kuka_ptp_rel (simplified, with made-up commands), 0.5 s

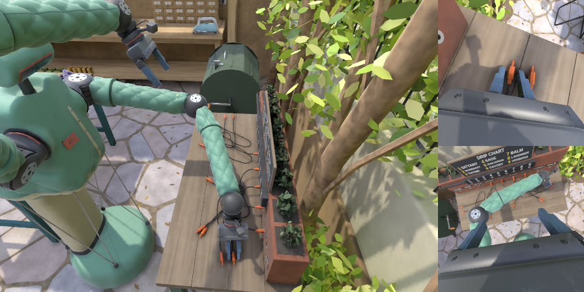R joints 154 25 -109 118 -64 74 84, 554 32 1381, 50 0 -87, 1 -100 0, 110. L joints 84 4 -103 73 100 -39 -19, 832 -320 816, 7 -60 -80, -99 -13 0, 26. Torso joints 633. Base. Camera 817 -718 1761, -7 73 -68, 100 8 -1

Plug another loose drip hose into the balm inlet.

R: PTP_REL {A1 -0.01, A2 0.05, A3 -0.01, A4 0.00, A5 -0.01, A6 0.00, A7 -0.04}
L: PTP_REL {A1 -0.05, A2 -0.08, A3 0.05, A4 -0.10, A5 0.07, A6 -0.09, A7 -0.10}
L: GRIP(0.3)
